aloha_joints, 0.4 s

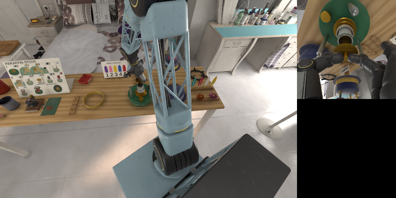R joints 14 22 2 120 -25 33 1, 614 -187 213, 8 -25 -97, 99 13 5, 7, tips 0 -18 157, 30 94 176, 0 12 160, -30 94 176. Torso joints 566. Base. Camera 2 160 870, 50 -35 -79, -57 -82 0
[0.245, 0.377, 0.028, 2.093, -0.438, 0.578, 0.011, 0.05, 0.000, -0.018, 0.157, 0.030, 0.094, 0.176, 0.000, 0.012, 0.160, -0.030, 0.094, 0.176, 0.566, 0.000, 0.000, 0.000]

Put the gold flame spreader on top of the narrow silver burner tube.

[0.250, 0.380, 0.032, 2.097, -0.431, 0.567, 0.006, 0.00, 0.000, -0.009, 0.152, 0.030, 0.094, 0.176, 0.000, -0.003, 0.151, -0.030, 0.094, 0.176, 0.566, 0.000, 0.000, 0.000]
